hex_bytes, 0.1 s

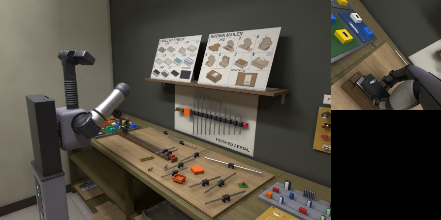R -297 500 1588, 0 100 1, 79 0 61, 19, tips 12 22 105, 20 53 105, 5 54 105, -8 36 47. Base. Camera 572, 0 22 98, 100 0 0

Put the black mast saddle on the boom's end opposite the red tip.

8027FF81D800800800F35800800800800800800800800800800800800800800800
